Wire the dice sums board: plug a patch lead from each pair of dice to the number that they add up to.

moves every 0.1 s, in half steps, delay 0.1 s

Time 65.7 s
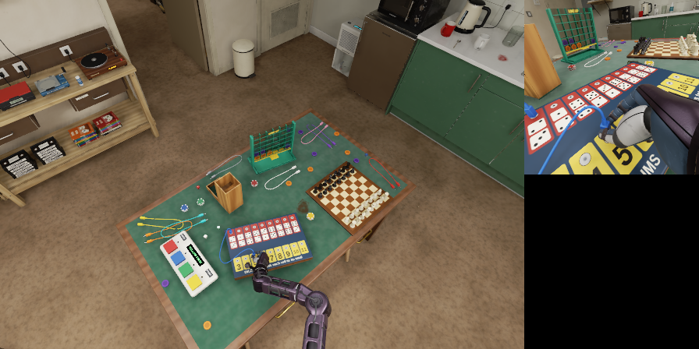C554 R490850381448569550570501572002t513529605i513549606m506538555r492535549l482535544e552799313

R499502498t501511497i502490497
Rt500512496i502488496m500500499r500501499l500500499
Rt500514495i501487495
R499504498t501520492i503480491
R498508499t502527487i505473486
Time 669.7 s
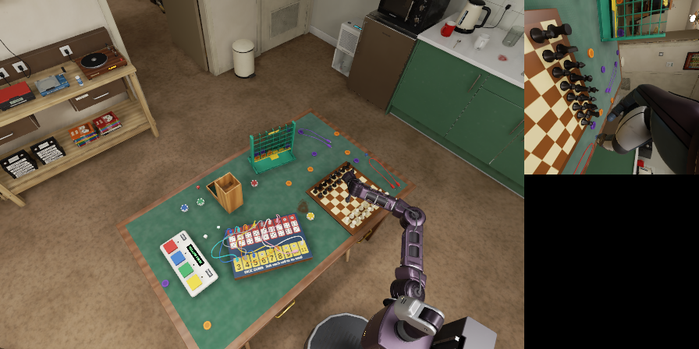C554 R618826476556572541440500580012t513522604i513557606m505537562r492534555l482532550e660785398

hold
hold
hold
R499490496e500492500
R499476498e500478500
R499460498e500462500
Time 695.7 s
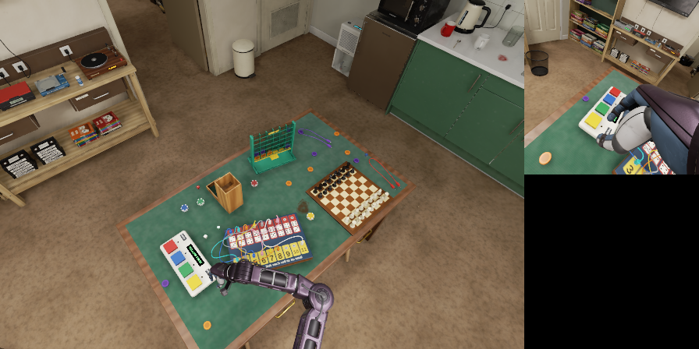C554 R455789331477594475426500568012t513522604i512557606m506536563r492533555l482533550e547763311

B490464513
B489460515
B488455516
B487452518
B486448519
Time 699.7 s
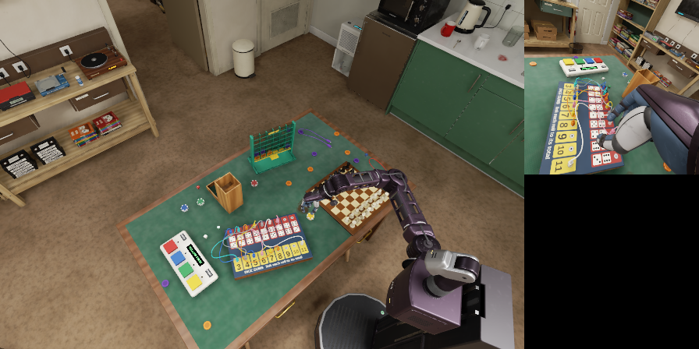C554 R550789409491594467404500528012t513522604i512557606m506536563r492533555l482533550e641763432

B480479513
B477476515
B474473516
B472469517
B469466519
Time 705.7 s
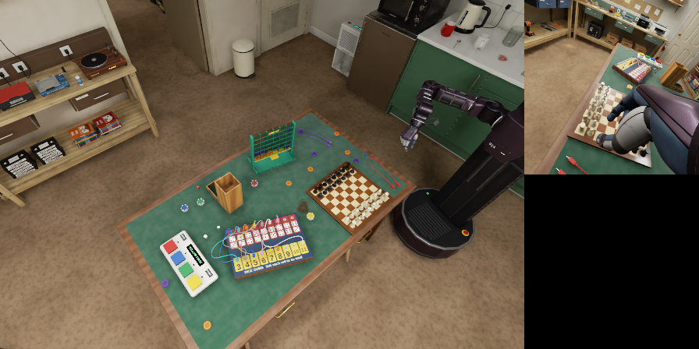C554 R687789503519594472417500445012t513522604i512557606m506536563r492533555l482533550e728763588

B489454528
B489452529
B488449532
B487447533
B486444535
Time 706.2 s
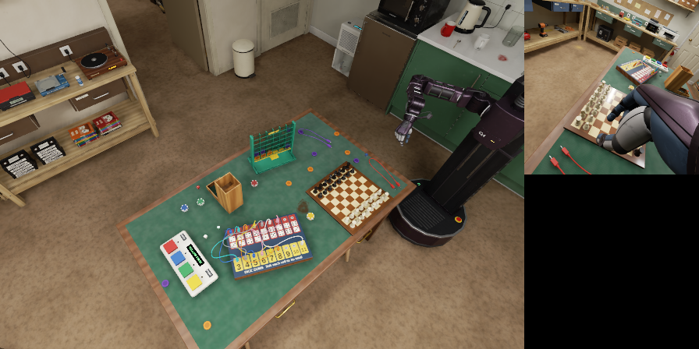C554 R683789513522594474423500436012t513522604i512557606m506536563r492533555l482533550e715763601

B486441537
B486440537
B486438539
B485435540
B485434541
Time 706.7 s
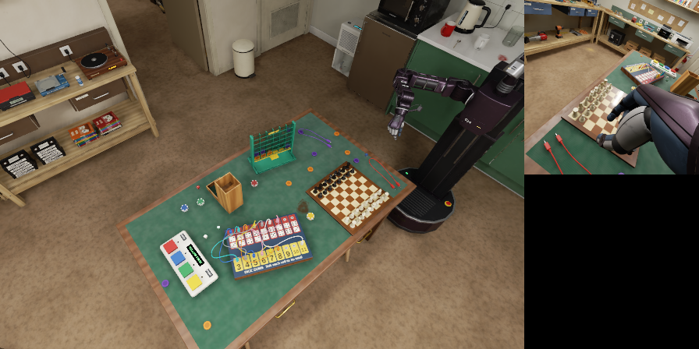C554 R676789524525594477432500427012t513522604i512557606m506536563r492533555l482533550e697763616

B484432542
B485433542
B484431543
B484431543
B484430544
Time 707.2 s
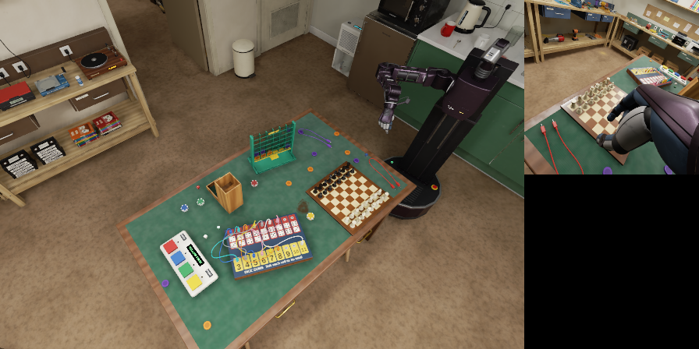C554 R667789536528594481443500418012t513522604i512557606m506536563r492533555l482533550e674763629

B484429544
B484429543
B484430543
B484432542
B484433542
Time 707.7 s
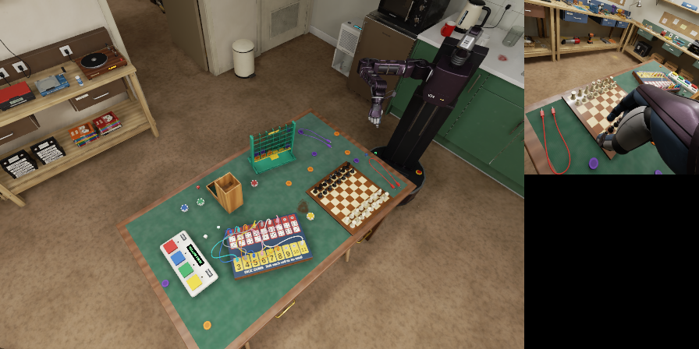C554 R656789547531594485457500410012t513522604i512557606m506536563r492533555l482533550e648763640

B485434541
B485434541
B485437540
B485438539
B486441537
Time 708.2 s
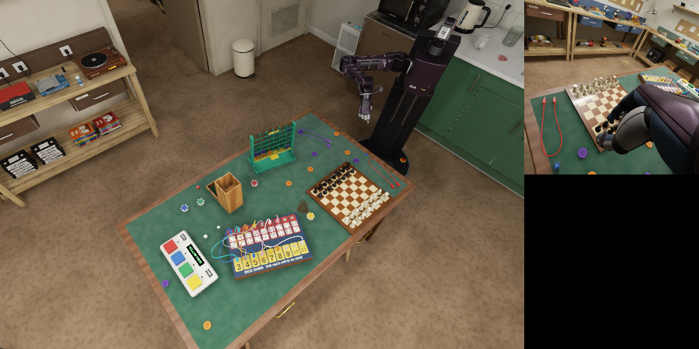C554 R644789555533594490470500404012t513522604i512557606m506536563r492533555l482533550e622763646

B487443535
B487446533
B488448532
B488451531
B489453530
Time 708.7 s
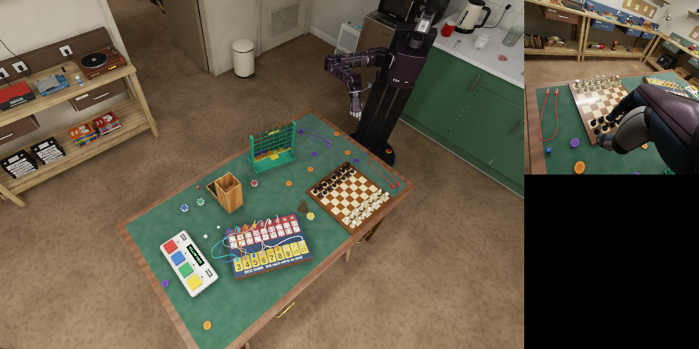C554 R633789560534594494483500402012t513522604i512557606m506536563r492533555l482533550e600763648

B489457527
B490459525
B491464522
B492467520
B493471518
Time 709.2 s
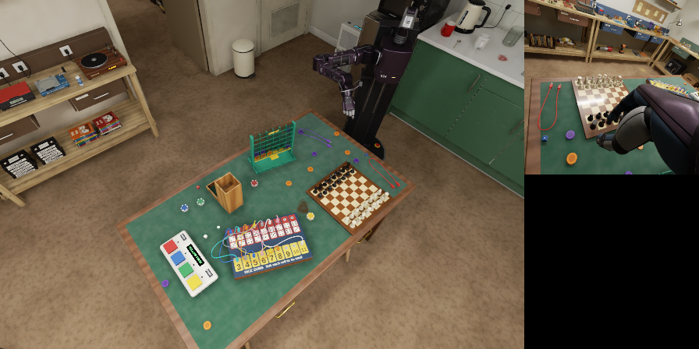C554 R624789564534594497492500400012t513522604i512557606m506536563r492533555l482533550e583763648

B493474516
B494479514
B495482511
B497486509
B498490506
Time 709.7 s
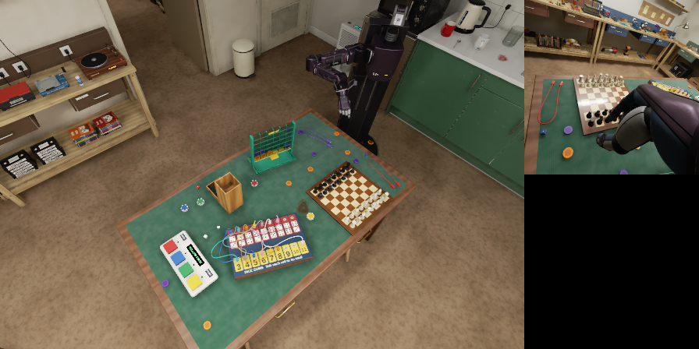C554 R618789565534594499498500400012t513522604i512557606m506536563r492533555l482533550e572763647

B499495503
hold
hold
hold
hold
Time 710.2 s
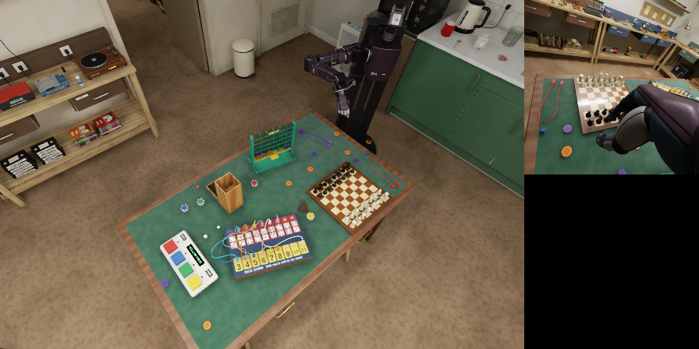C554 R617789565534594500499500400012t513522604i512557606m506536563r492533555l482533550e571763647

hold
hold
hold
B502498501
B511492503
B523482506
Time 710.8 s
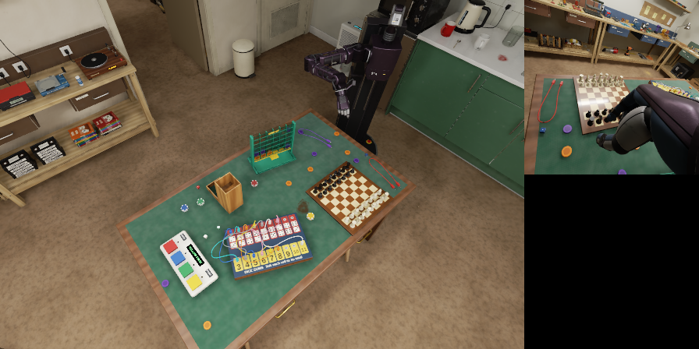C554 R617789565534594500499500400012t513522604i512557606m506536563r492533555l482533550e571763647

B535472509
B541468511
B541468511
B533475509
B520485506
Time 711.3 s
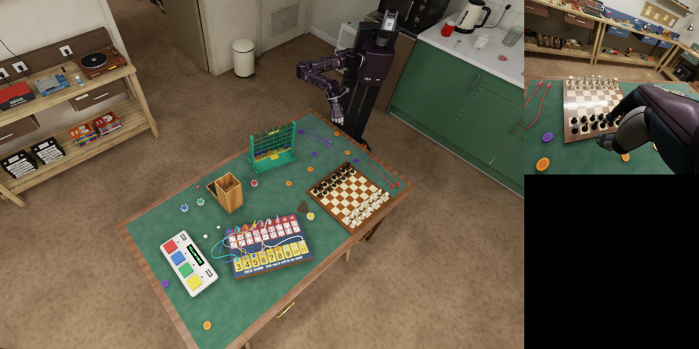C554 R605789548535594501502500400012t513522604i512557606m506536563r492533555l482533550e557763628

hold
hold
hold
hold
hold
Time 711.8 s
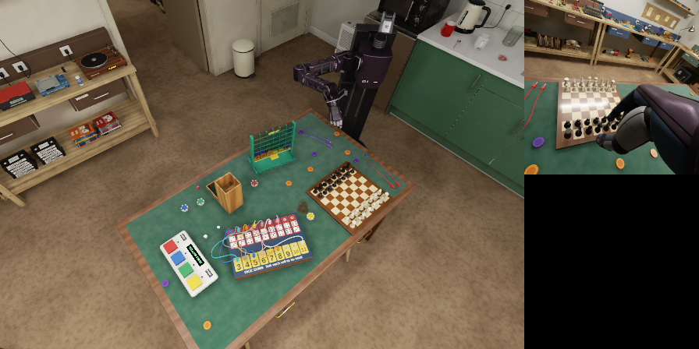C554 R604788544534594501503500400012t513522604i512557606m506536563r492533555l482533550e553763623

hold
hold
hold
R504508507495492503500
R503518512489482505500
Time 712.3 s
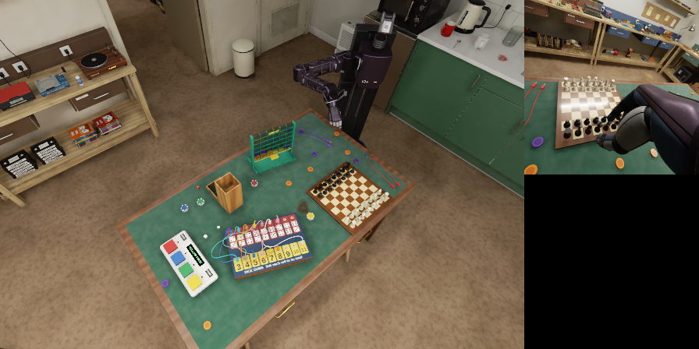C554 R603789543534594501503500400012t513522604i512557606m506536563r492533555l482533550e553763622

R502528516483472507500
R503532520479468508500
R505536519478466510500
R506536521478466510500
R505536519478466510500
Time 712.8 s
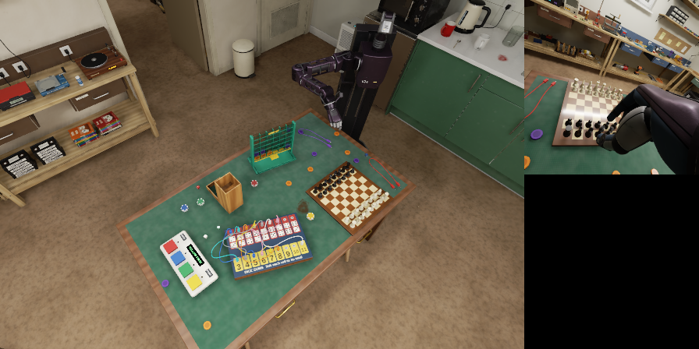C554 R603796547528596494527486405012t513522604i512557606m506536563r492533555l482533550e551766629

R504536522477466508500
R504536522478466510500
R504536522480466510500
R505536519480464510500
R503538520478464510500
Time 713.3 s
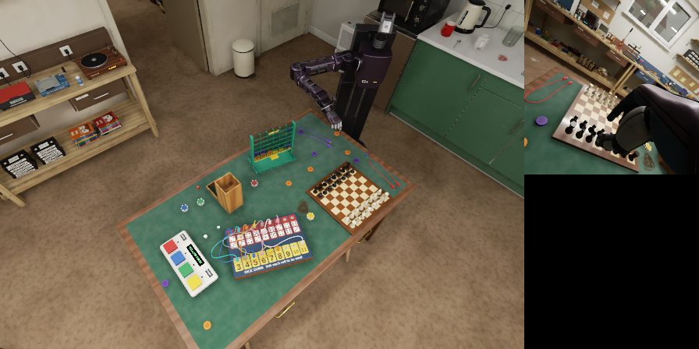C554 R604804551524596485551474418012t513522604i512557606m506536563r492533555l482533550e549768634

R503538520478464510500
R504538522478466510500
R503536520478466510500
R503536520478466510500
R503538520478464510500
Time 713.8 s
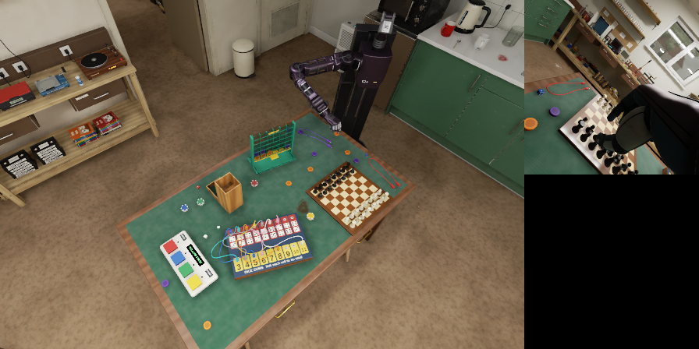C554 R604813555522594474574466442012t513522604i512557606m506536563r492533555l482533550e549771638

R506538521478464510500
R503538520478464510500
R503536520478464510500
R503536520480464510500
R503538520478464510500
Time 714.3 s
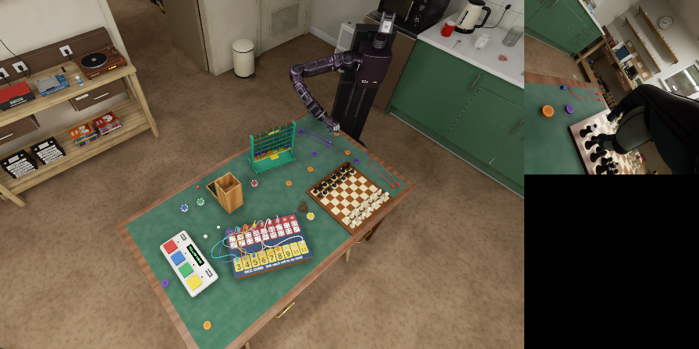C554 R604822560524590464589465472012t513522604i512557606m506536563r492533555l482533550e549775639

R503538520478466510500
R503538520478466510500
R503538520478464510500e503512497
R503536520478464510500
R501538520478464510500
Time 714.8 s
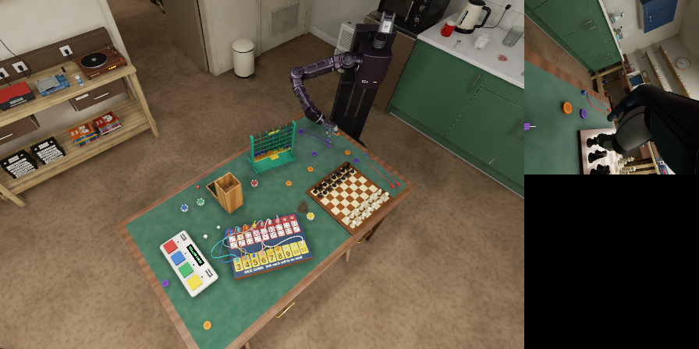C554 R605831564529585456595470505012t513522604i512557606m506536563r492533555l482533550e550780639

R503538520478466510500
R501538518478466510500
R503538518480466510500
R501538518480464510500
R501538520478466510500
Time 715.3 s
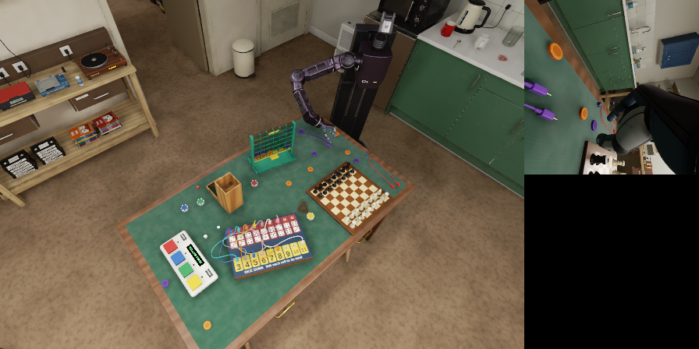C554 R605840568536579450591481537012t513522604i512557606m506536563r492533555l482533550e552784638

R501536518478466510500
R503534518480466510500
R502530516482470509500
R503524512486478508500
R502514508493488504500
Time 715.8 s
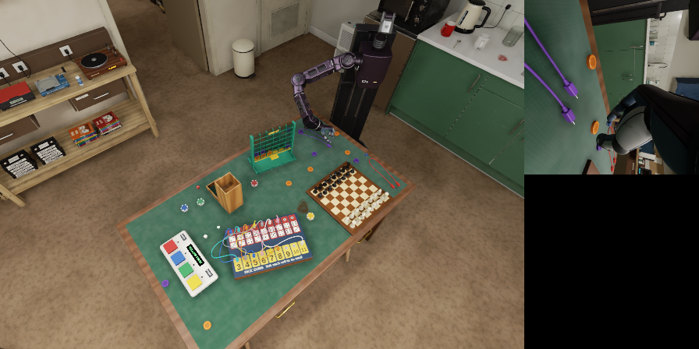C554 R605848573545573448578496563012t513522604i512557606m506536563r492533555l482533550e553788636

R501506504
hold
hold
hold
R502524506
R503548510
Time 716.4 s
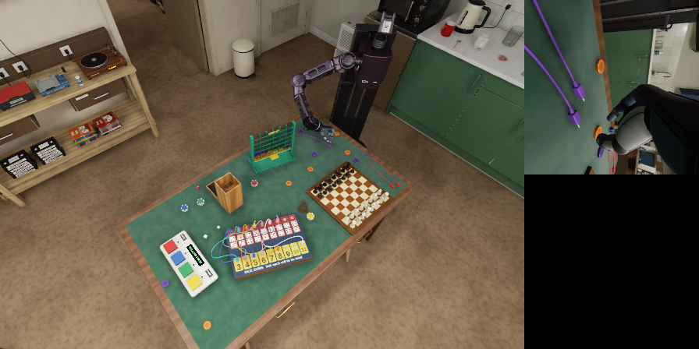C554 R605850574547572448574500567012t513522604i512557606m506536563r492533555l482533550e554789636

R503564510501502502500e511524495
R502558506
R501548502
R501536502
R502520499
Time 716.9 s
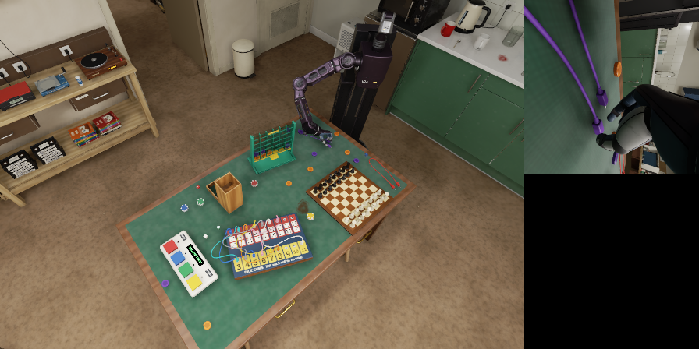C554 R605862575546572448575500566012t513522604i512557606m506536563r492533555l482533550e556794635

hold
hold
Rt501505500i501494500
hold
Ri501493500
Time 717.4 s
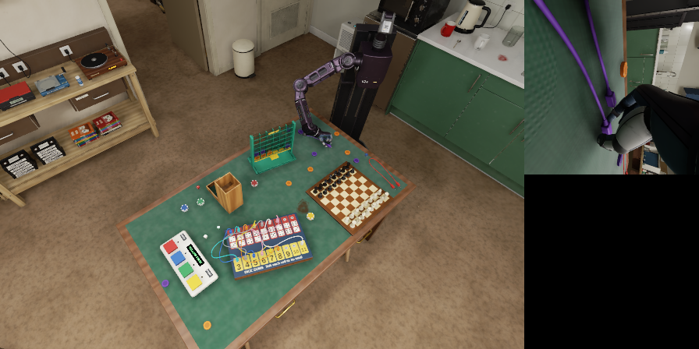C554 R605865575546572448575500566010t512523604i512556606m506536563r492533555l482533550e557796634

Rt500505500i501492499
Ri501492499
R500502500t500504500i501492499
Rt500501500i501494500
Rt501505498i502492497m500500499
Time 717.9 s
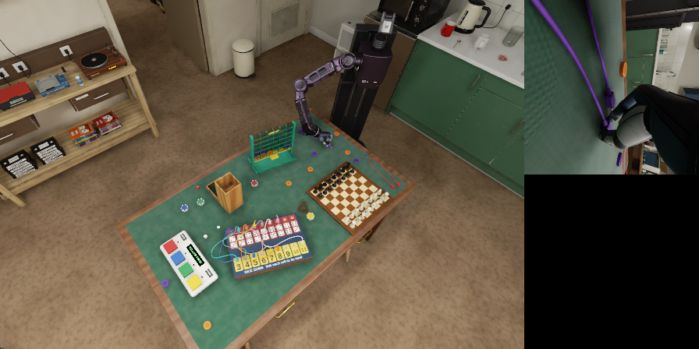C554 R606865575546572448575500566002t512528605i513551607m506537563r492533555l482533550e557796634

Rt501511496i502487495m500500497r500500498l501500498
Rt502515495i503484493
Rm500500497r500500497
Rm500500497l501500498
Rr500500498
Rm500500497r500500498l500500498
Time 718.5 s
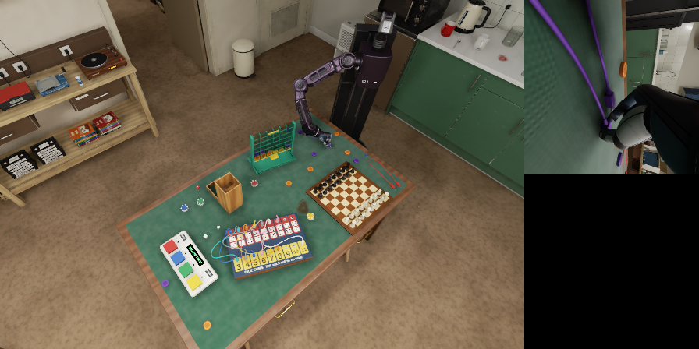C554 R606865575546572448575500566001t513530604i513549606m506537557r492533552l483533547e557796634

hold
Rm500500497r500500498l500500498
R500486500
R500458500m500500498r500501498l500501498
R499422498t501511496i502486495m500501498
R502394499t500507498i501491497
R502392501r500501499l500501499
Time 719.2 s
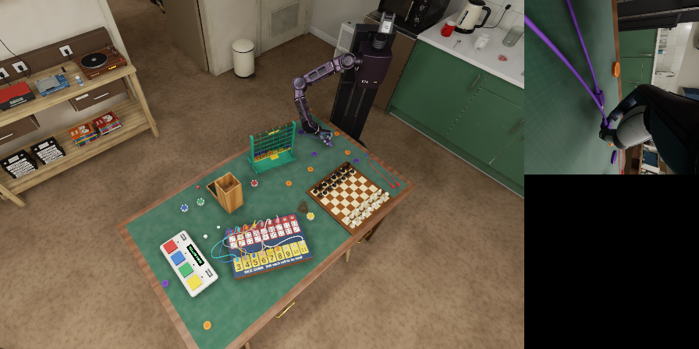C554 R605858575546572448575500566001t513530604i513549606m506537554r492534549l482534544e555792636

R504406501t501509498i502490497
R502436501499500498500t501511497i502489496
R502466499t501512496i502488496r499501499
Rt501508497i501492497
Rt501507498m500500501r500501500
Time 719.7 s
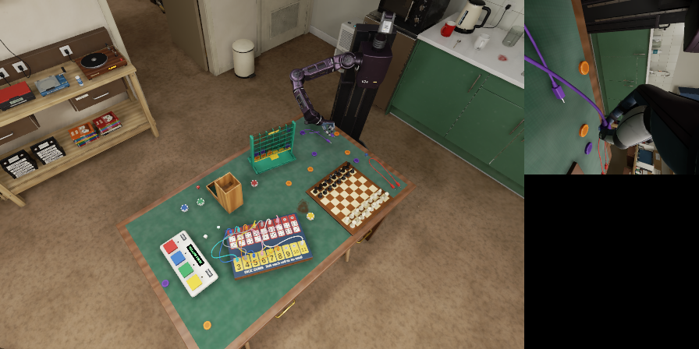C554 R605839575546572448575500566001t512529605i513549606m506538553r492535548l482535543e551783640

Rl500500501
Rm500499502r500500501
Ri501493498
R502502499
Re499494496
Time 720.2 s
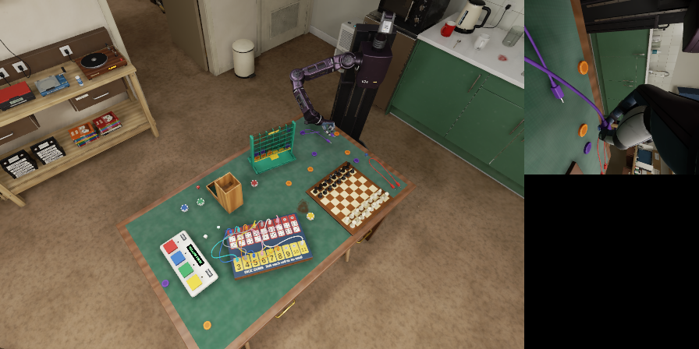C554 R605839575546572448575500566002t512528605i513549606m506537555r492535548l482535544e551783640

hold
R502500499
hold
hold
hold
R505498497 B498499500
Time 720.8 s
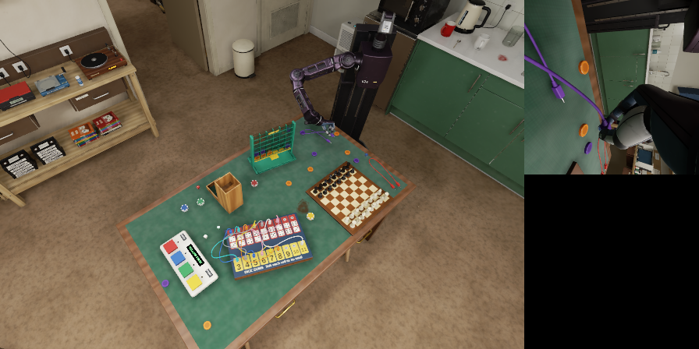C554 R605839575546572448575500566001t512529605i513549606m506537555r491535548l482535544e551782639

R506498492 B497498499
R509498487500498500500 B495497498
R510500485 B493497498
R513500480 B491496498
R515498479 B490495498
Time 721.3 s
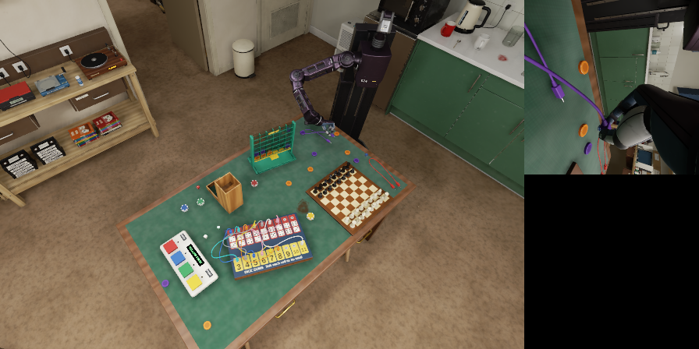C554 R605839575546572448575500566001t512529605i513549606m506537555r491535548l482535544e551784639

R516498475 B490494497
R517498473500498500500 B488494497
R518500468 B487493496
R520500468 B486492496
R520498466 B486492496
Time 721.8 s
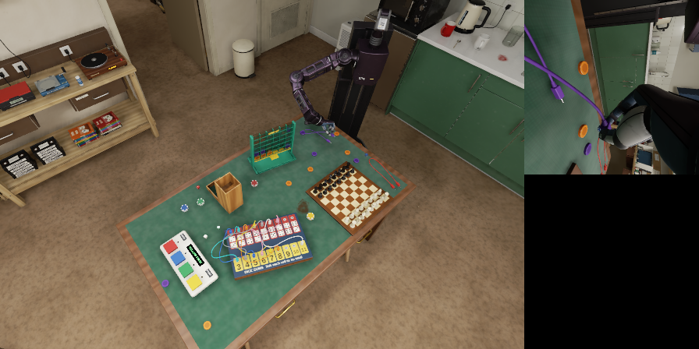C554 R605839575546572448575500566001t512529605i513549606m506537555r491535548l482535544e551787641

R522498465498498501500 B485492496
R523498463 B485492496
R523500463 B485492496
R520500466501498502500 B485492496
R522500465 B485492496
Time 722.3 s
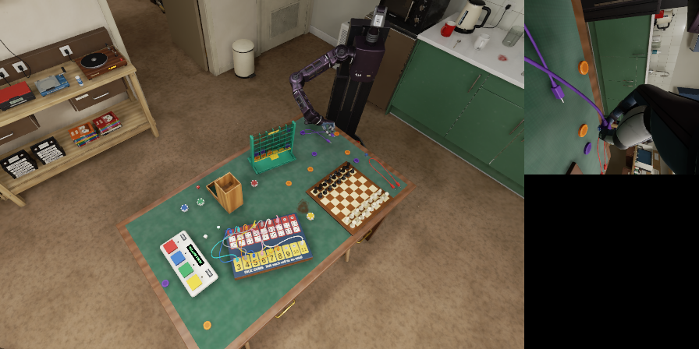C554 R605839575546572448575500566001t512529605i513549606m506537555r491535548l482535544e552791642

R520498468 B486493496
R520498468500500500500 B487493496
R519498470 B487493496
R516500473500498500500 B488494497
R513500478 B490495497
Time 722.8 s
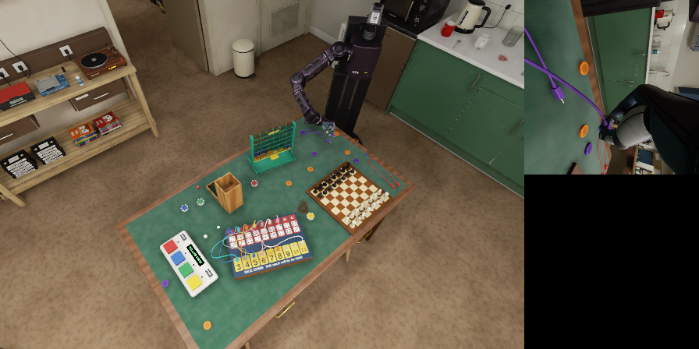C554 R605839576546572448575500566001t512529605i513549606m506537555r491535548l482535544e553793643

R513498480e513498478 B492496498
R512500482e510496483 B493496498
R509500487t502507498 B495497499
R506500492 B497498499
hold
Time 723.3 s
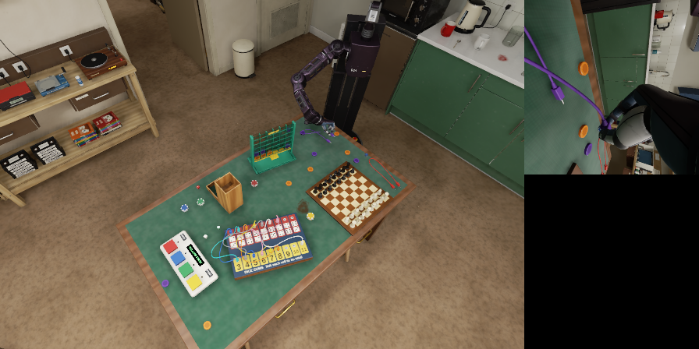C554 R605839576546572448575500566001t513529605i513549606m506537555r491535548l482535544e554793643

hold
R504498501
hold
hold
R502494501
R502472501
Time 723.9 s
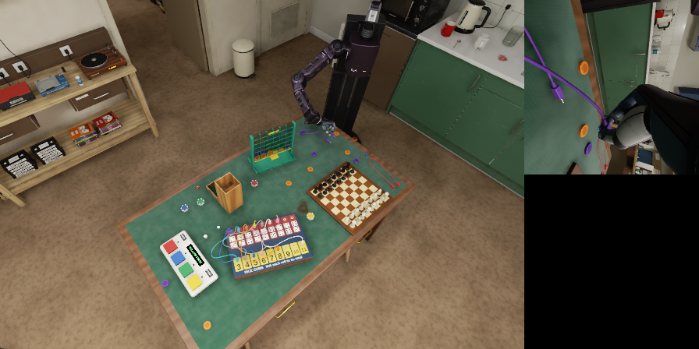C554 R606839575546572448575500566001t513529605i513549606m506537555r491535548l482535544e554793643

R499450502502502499500
R491446506510508497500
R484458510519514493500
R482476511525516491500
R478484512527518491500
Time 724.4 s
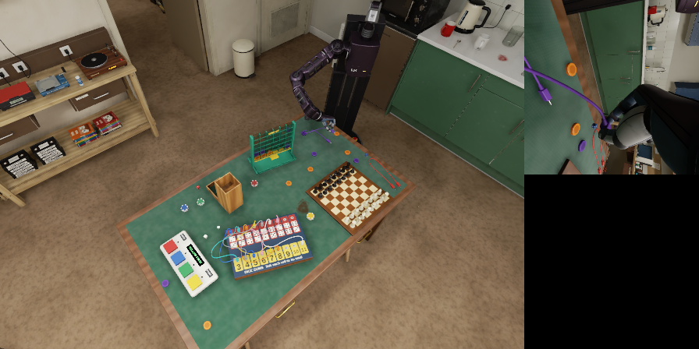C554 R604831576545574450578495562001t513529605i513549606m506537555r491535548l482535544e552789645

R480488511527518491500
R478490512526520489500
R478490512524518489500
R478490512525518491500
R479490514527518491500
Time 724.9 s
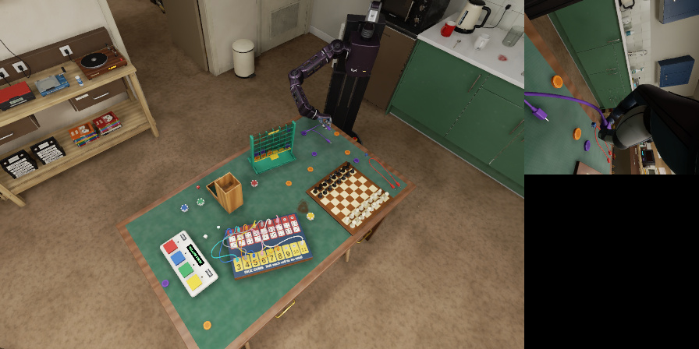C554 R598828579544580460585476546001t513529605i513549606m506537555r491535548l482535544e549788648

R479490514527520491500e487488514
R478492512527520491500
R478490512525518491500
R476492513527518491500
R478490512527518491500
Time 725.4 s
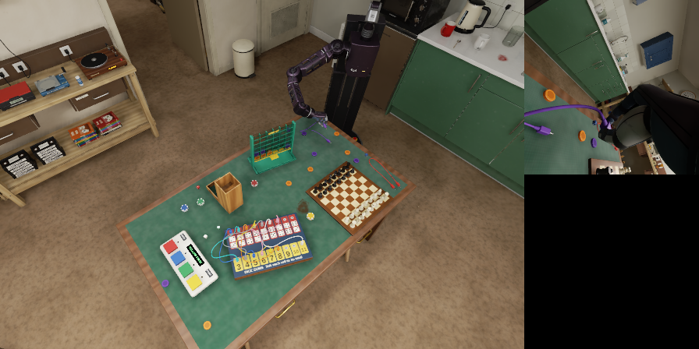C554 R593826582545584471589462526001t513529605i513549606m506537555r491535548l482535544e547786651

R478490512527520491500t500507498
R476490513527520491500
R477492514525518491500
R477492514525518491500
R478490512527518491500
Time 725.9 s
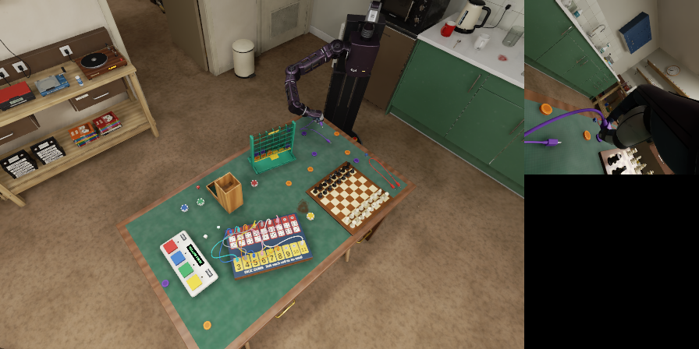C554 R587824585548586482588452502001t513529605i513549606m506537555r491535548l482535544e545785654

R478490512527520491500
R478492512527520491500
R478492512525520491500
R478492512527518491500
R476490513527518491500
